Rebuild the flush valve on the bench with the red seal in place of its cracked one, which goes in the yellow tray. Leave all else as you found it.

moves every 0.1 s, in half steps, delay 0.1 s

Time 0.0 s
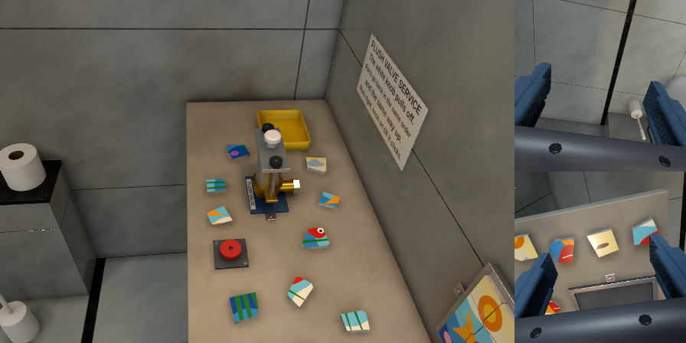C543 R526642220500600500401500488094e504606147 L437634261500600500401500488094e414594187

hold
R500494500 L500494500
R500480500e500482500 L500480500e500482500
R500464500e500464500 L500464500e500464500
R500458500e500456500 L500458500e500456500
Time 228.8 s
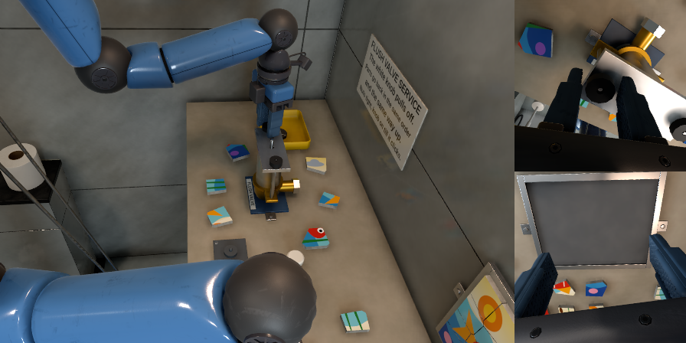C543 R508632294500600500471500596094e432596303 L516639435500600500547500412036e440591414

hold
L500498500
hold
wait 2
L500500500500478500500
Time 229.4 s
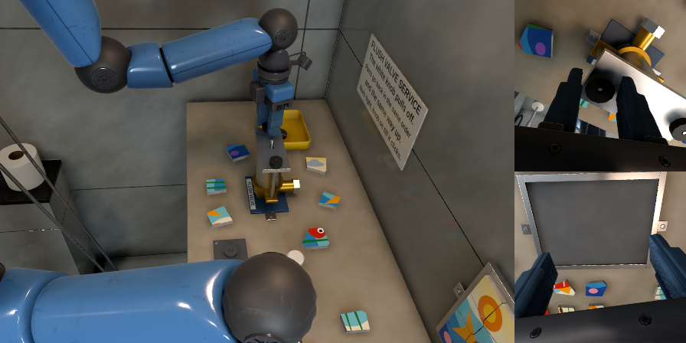C543 R508632294500600500471500596094e432596303 L516639435500600500547500412036e440591414

L500500500500450500500
L500498500500424500500
L500498500500404500500
L500500500500394500500
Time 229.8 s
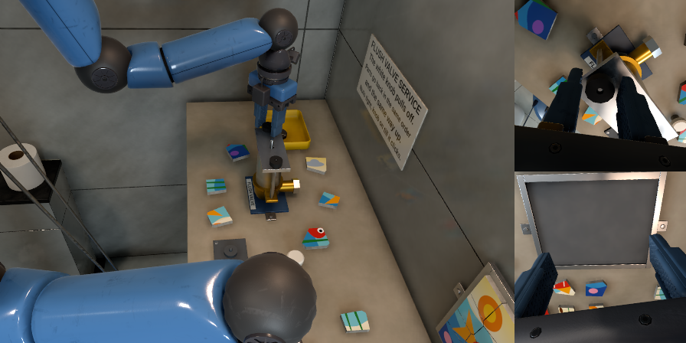C543 R508632294500600500471500596094e432596303 L516639435500600500586500449036e440591414

L500500500500392500500
L500500500500392500500
L500498500500392500500
L497498499500392500500
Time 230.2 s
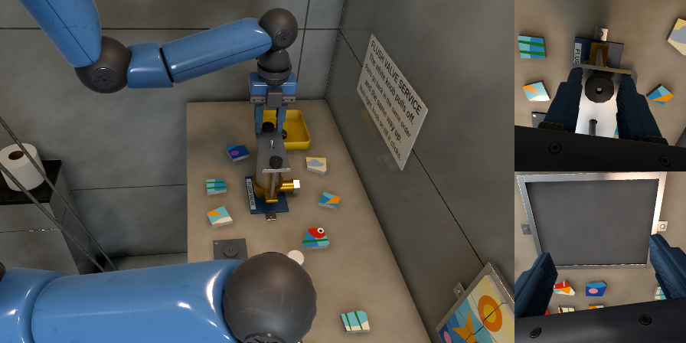C543 R508632294500600500471500596094e432596303 L516639435500600500598500519036e440591414

L497500499500390500500
L500500500500390500500
L500500500500392500500
L500500500498392501500
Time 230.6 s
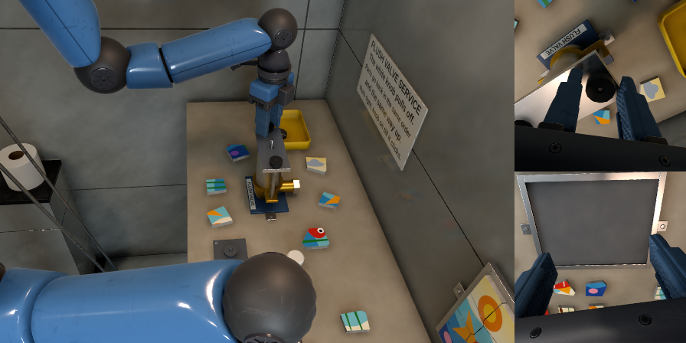C543 R508632294500600500471500596094e432596303 L516639435500600500551500586036e439591414

L500500500498392501500
L500498500500392500500
L500498500500392500500
L500500500500392500500
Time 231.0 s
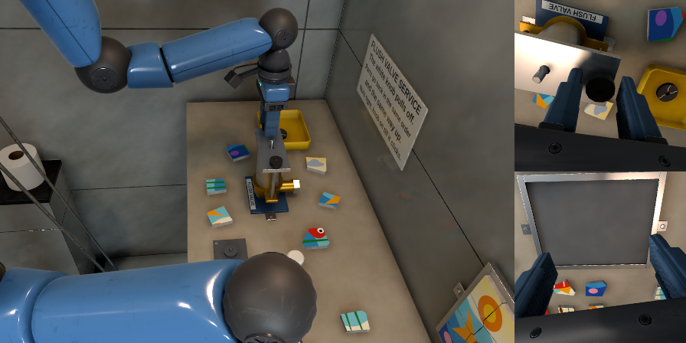C543 R508632294500600500471500596094e432596303 L516639435500600500462500592036e440591414

L500500500500392500500
L500498500500392500500
L500498500500392500500
L500500500500392500500
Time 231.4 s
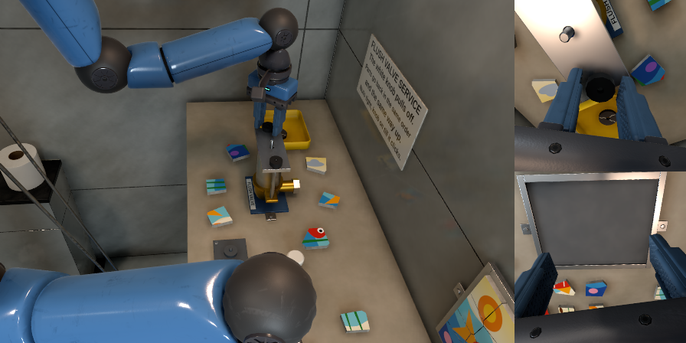C543 R508632294500600500471500596094e432596303 L516639435500600500410500544036e440591414

L500500500500392500500
L500498500500392500500
L500498500500390500500
L500500500500392500500
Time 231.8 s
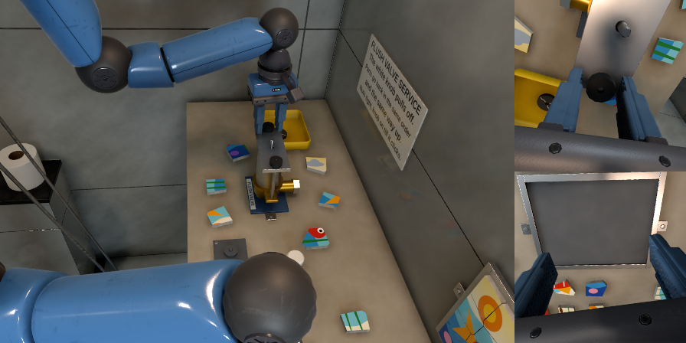C543 R508632294500600500471500596094e432596303 L516639435500600500407500463036e440591414

L498500501500392500500
L498500501500392500500
L499500498500396500500
L500500500500414500500
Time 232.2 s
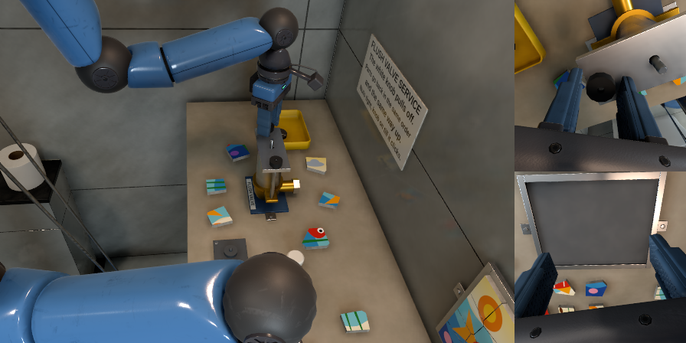C543 R508632294500600500471500596094e432596303 L516639435500600500474500404036e440591414

L500498500500438500479
L500498500500462500500
hold
L500500500502516499500
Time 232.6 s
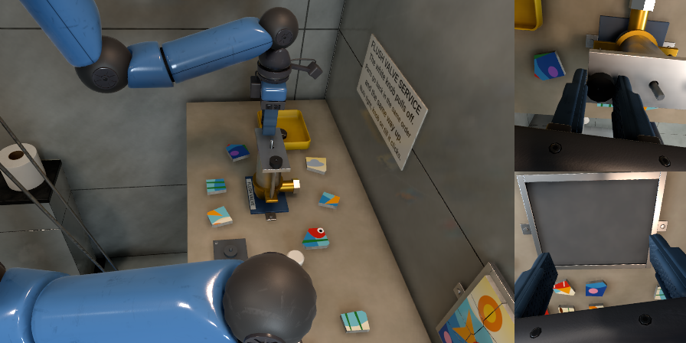C543 R508632294500600500471500596094e432596303 L516639435500600500505500400027e440591414

L500500500502546499500
L500500500500576500500
L500500500500598500500
L500500500500606500500
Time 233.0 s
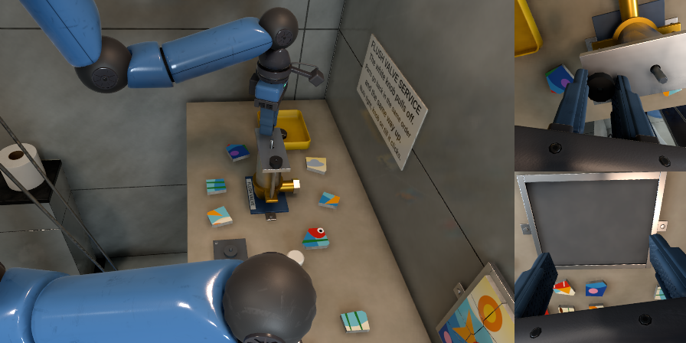C543 R508632294500600500471500596094e432596303 L516639435500600500453500412026e440591414

L500500500500608500500
L500500500500608500500
L500500500500608500500
L500500500500610500500
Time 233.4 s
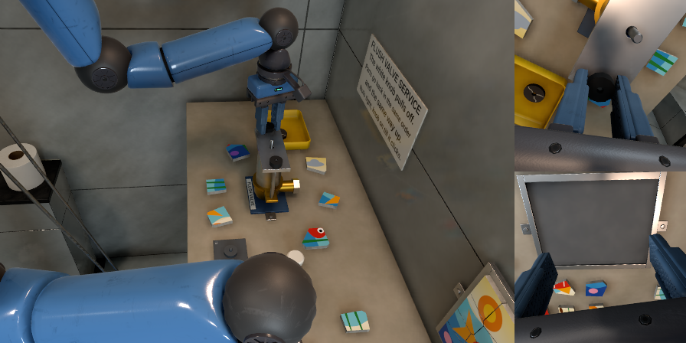C543 R508632294500600500471500596094e432596303 L516639435500600500407500465026e440591414

L500500500500610500500
L500500500500608500500
L500500500500608500500
L500500500500608500500
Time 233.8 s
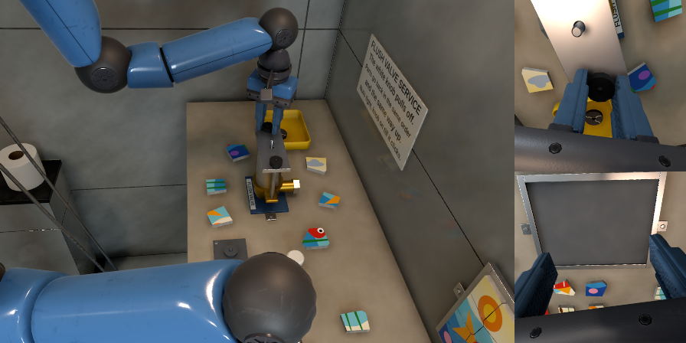C543 R508632294500600500471500596094e432596303 L516639435500600500416500554026e440591414

L500500500500608500500
L500500500500608500500
L500500500500610500500
L500500500500610500500
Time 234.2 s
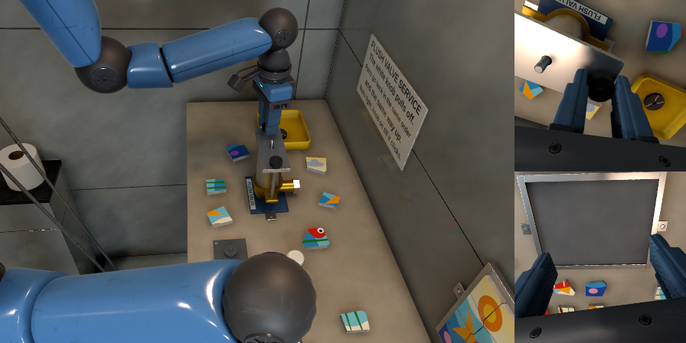C543 R508632294500600500471500596094e432596303 L516639435500600500473500596026e440591414

L500500500500608500500
L500500500500608500500
L500500500500608500500
L500500500500608500500
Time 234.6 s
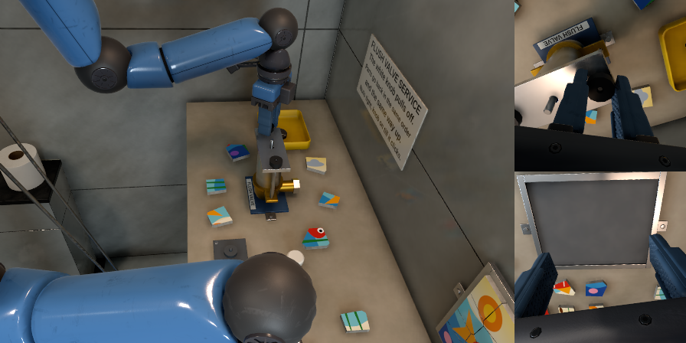C543 R508632294500600500471500596094e432596303 L516639435500600500553500585026e440591414

L500500500500608500500
L500500500500608500500
L500500500500610500500
L500500500500610500500
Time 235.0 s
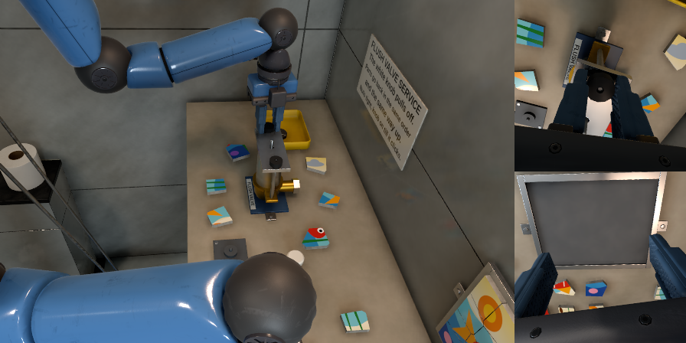C543 R508632294500600500471500596094e432596303 L516639435500600500600500507026e440591414

L500500500500608500500
L500500500500608500500
L500500500500604500500
L500500500500586500500
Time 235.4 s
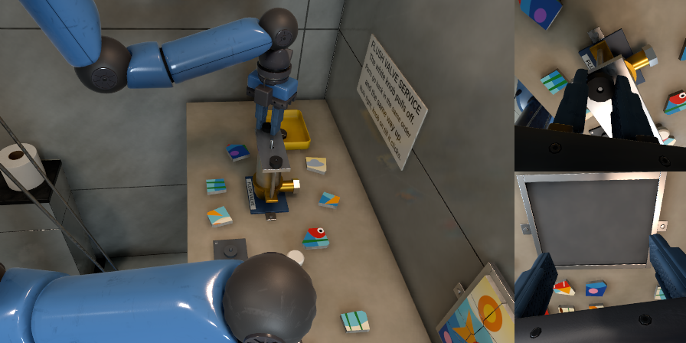C543 R508632294500600500471500596094e432596303 L516639435500600500580500440026e440591414

L500500500500562500510
L500500500500538500500
L500500500500518500500
L500500500500508500500
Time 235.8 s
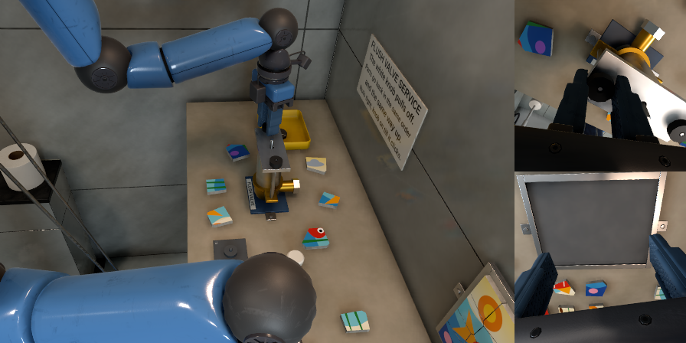C543 R508632294500600500471500596094e432596303 L516639435500600500548500412033e440591414

hold
hold
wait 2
L500500500500476500500
L500500500500450500500
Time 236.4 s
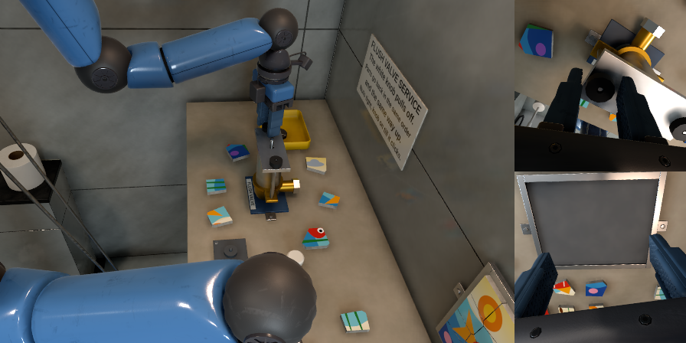C543 R508632294500600500471500596094e432596303 L516639435500600500549500413036e440591414

L500500500500424500500
L500500500500402500500
L500500500500392500500
L500498500500392500500
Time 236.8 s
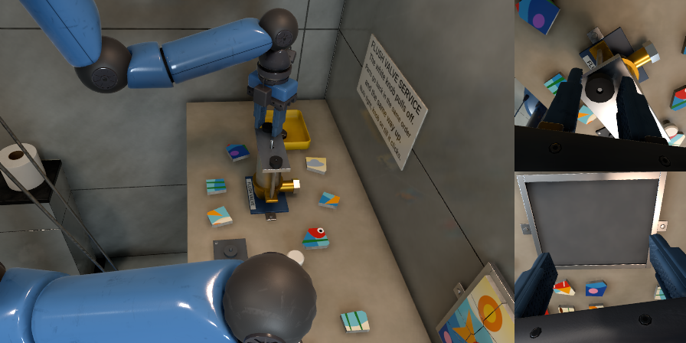C543 R508632294500600500471500596094e432596303 L516639435500600500591500459036e440591414

L498498501500392500500
L500500500500392500500
L499500498500392500500
L500500500500392500500
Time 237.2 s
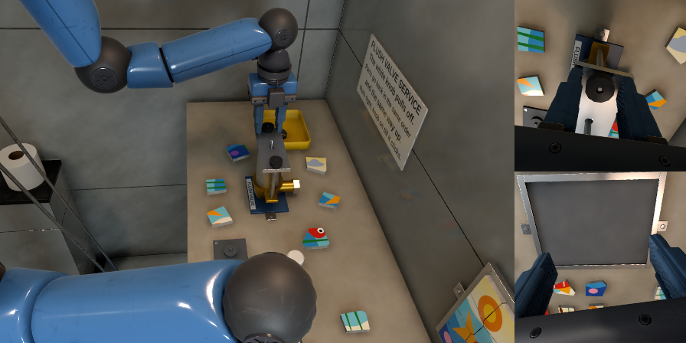C543 R508632294500600500471500596094e432596303 L516639435500600500592500539036e439591414

L500500500500392500500
L500500500500392500500
L500498500500392500500
L500498500500392500500
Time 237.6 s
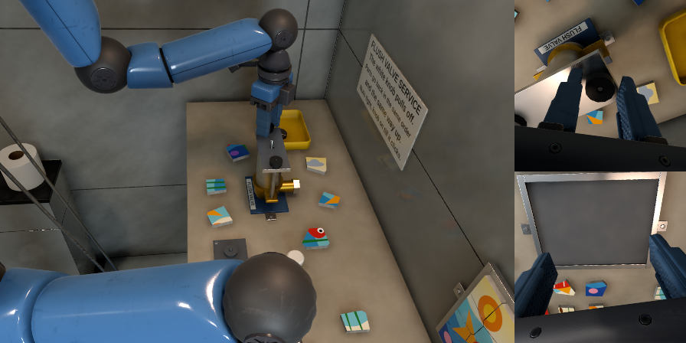C543 R508632294500600500471500596094e432596303 L516639435500600500533500594036e440591414

L500500500500390500500
L500500500500392500500
L500500500500392500500
L500498500500392500500
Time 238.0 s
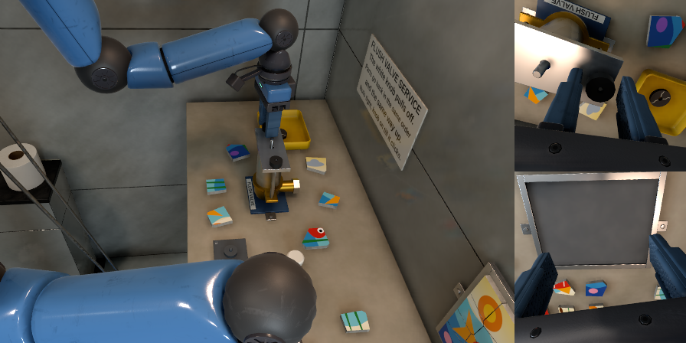C543 R508632294500600500471500596094e432596303 L516639435500600500462500592036e440591414

L498498501500392500500
L498500501499392498500
L499500498499392498500
L499500498500392500500
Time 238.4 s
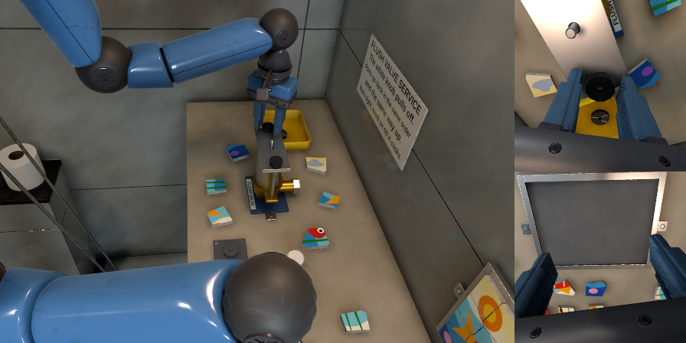C543 R508632294500600500471500596094e432596303 L516639435500600500406500534036e440591414

L500500500500392500500
L500500500500390500500
L500498500500390500500
L500498500500392500500
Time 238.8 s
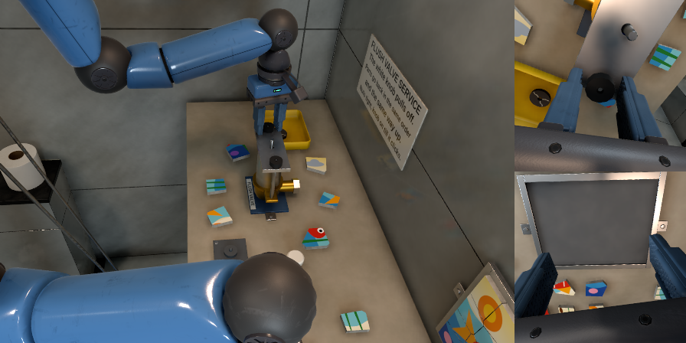C543 R508632294500600500471500596094e432596303 L516639435500600500412500453036e440591414

L500500500500392500500
L500500500500396500500
L500500500500414500500
L500500500500438500479
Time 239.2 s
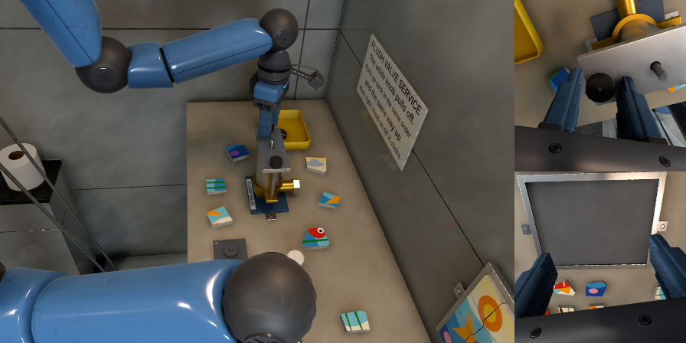C543 R508632294500600500471500596094e432596303 L516639435500600500481500402036e440591414

L500500500500462500500
hold
L500498500500516500500
L500498500500546500500
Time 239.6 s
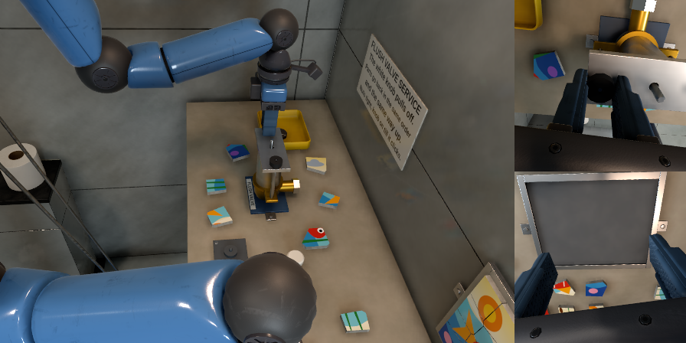C543 R508632294500600500471500596094e432596303 L516639435500600500503500400027e440591414

L500498500500576500500
L500498500500598500500
L500498500500606500500
L500498500499608498500
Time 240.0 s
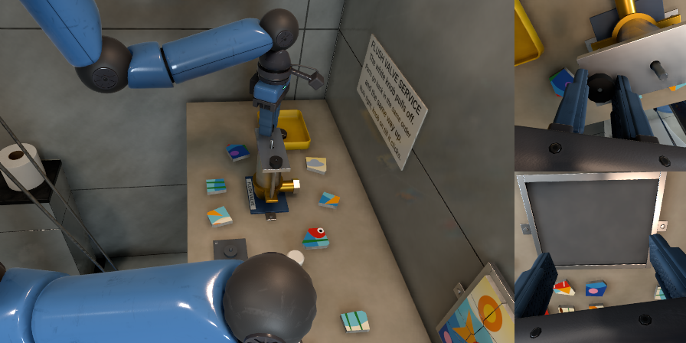C543 R508632294500600500471500596094e432596303 L516639435500600500445500417026e440591414

L500498500499610498500
L500498500500610500500
L500498500500608500500
L500498500500608500500
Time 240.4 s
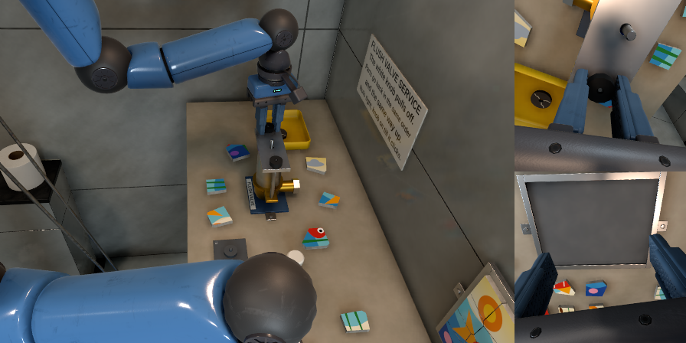C543 R508632294500600500471500596094e432596303 L516639435500600500403500475026e440591414

L500498500500608500500
L500498500500608500500
L500498500500608500500
L500500500500610500500
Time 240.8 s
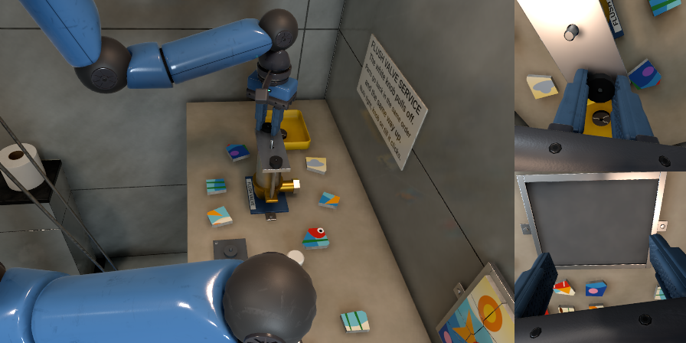C543 R508632294500600500471500596094e432596303 L516639435500600500416500554026e439591414

L500500500500610500500
L500500500500608500500
L500500500500608500500
L500500500500608500500
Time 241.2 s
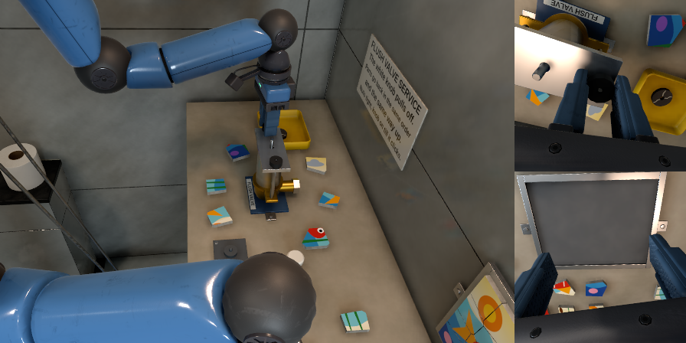C543 R508632294500600500471500596094e432596303 L516639435500600500484500599026e439591414

L500500500500608500500
L500500500500608500500
L500500500500610500500
L500500500500610500500
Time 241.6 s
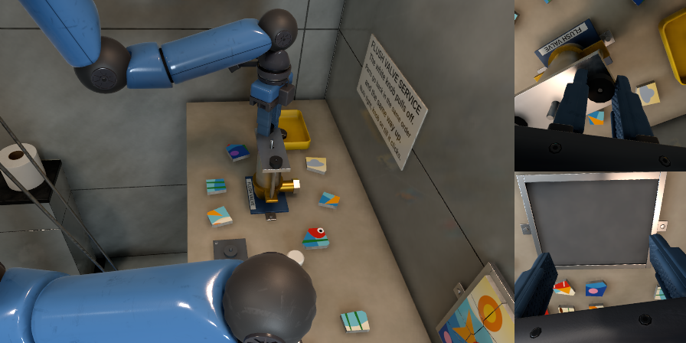C543 R508632294500600500471500596094e432596303 L516639435500600500562500579026e439591414

L500500500500608500500
L500500500500608500500
L500500500500608500500
L500500500500608500500
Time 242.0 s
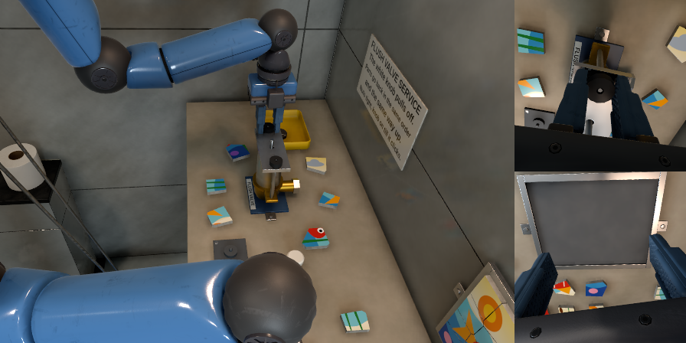C543 R508632294500600500471500596094e432596303 L516639435500600500600500507026e439591414

L500500500500608500500
L500500500500606500500
L500500500500586500500
L500500500500562500510
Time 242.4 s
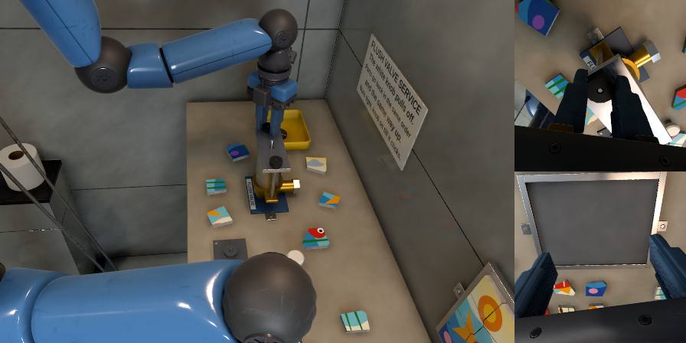C543 R508632294500600500471500596094e432596303 L516639435500600500568500426026e440591414

L500500500500538500500
L500500500500518500500
L500500500500508500500
hold
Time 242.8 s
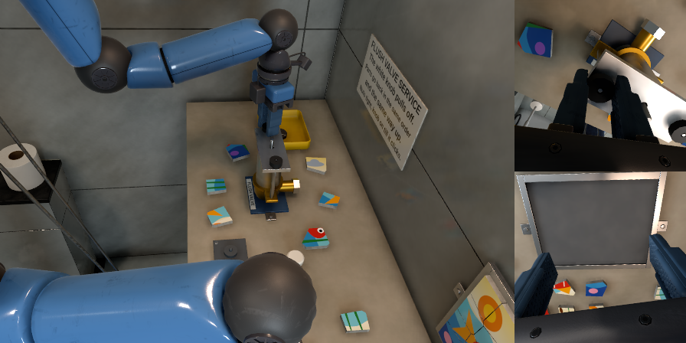C543 R508632294500600500471500596094e432596303 L516640435500600500548500412029e440591414

hold
hold
hold
L500498500500476500500
L500498500500450500500
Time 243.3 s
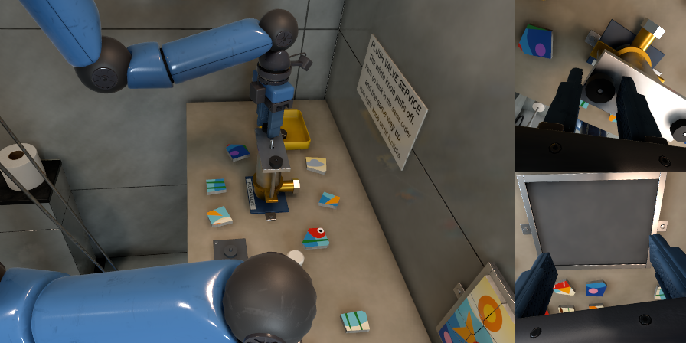C543 R508632294500600500471500596094e432596303 L516640435500600500553500415036e440591414

L500500500500424500500
L499500498500402500500
L497500499500394500500
L498500501500392500500
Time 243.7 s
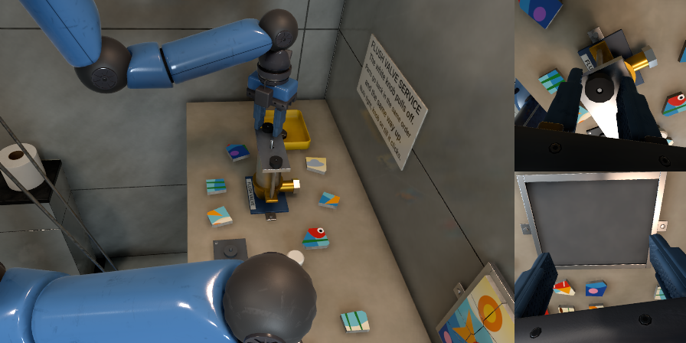C543 R508632294500600500471500596094e432596303 L516640435500600500595500468036e439591414

L500500500500392500500
L500498500500390500500
L500498500500392500500
L500500500500392500500
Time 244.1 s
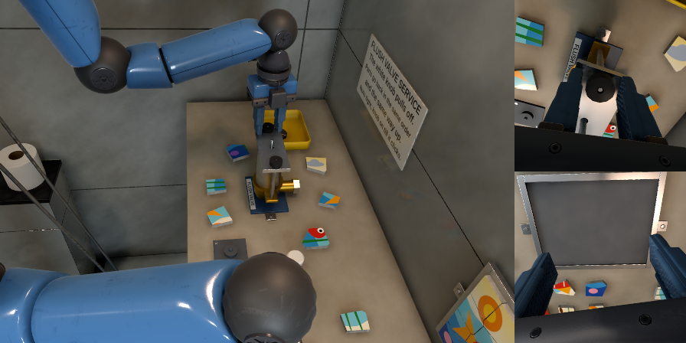C543 R508632294500600500471500596094e432596303 L516639435500600500592500540036e439591414

L500500500500392500500
L500500500500392500500
L500500500500392500500
L500500500500392500500
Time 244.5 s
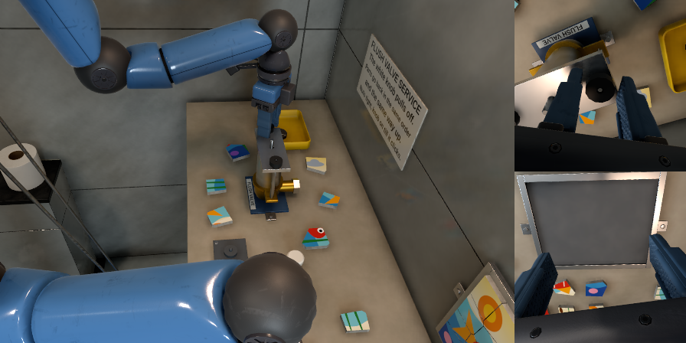C543 R508632294500600500471500596094e432596303 L516640435500600500523500597036e439591414

L500498500498392501500
L500498500498392501500
L500500500500392500500
L500500500500390500500
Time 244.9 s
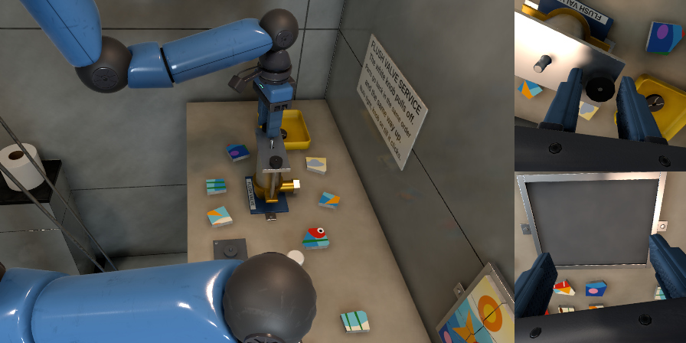C543 R508632294500600500471500596094e432596303 L516640435500600500444500583036e440591414

L500500500500390500500
L500498500500392500500
L500498500500392500500
L500500500500392500500
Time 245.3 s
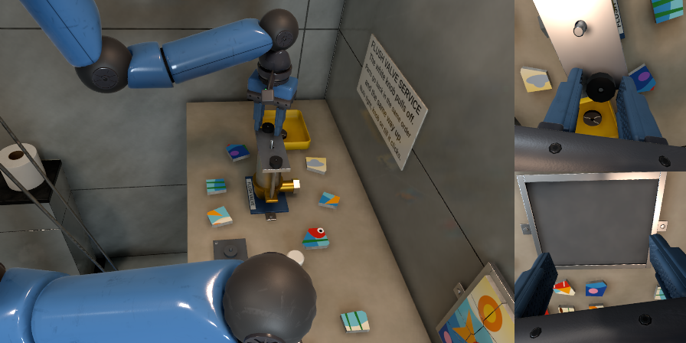C543 R508632294500600500471500596094e432596303 L516639435500600500403500524036e440591414

L498500501500392500500
L498500501500392500500
L499500498500392500500
L499500498500392500500
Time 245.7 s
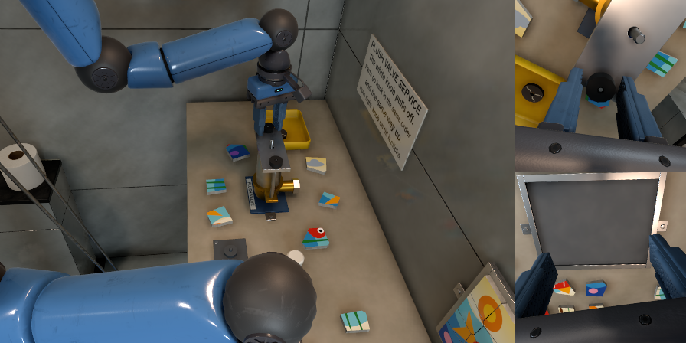C543 R508632294500600500471500596094e432596303 L516640435500600500417500445036e440591414

L500498500500392500500
L500498500500396500500
L500500500500414500500
L500500500500438500479
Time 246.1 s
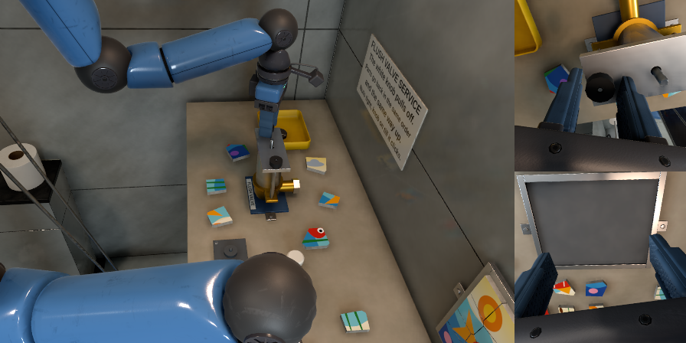C543 R508632294500600500471500596094e432596303 L516639435500600500481500402036e440591414

L500500500500462500500
hold
L500500500500516500500
L500498500500546500500
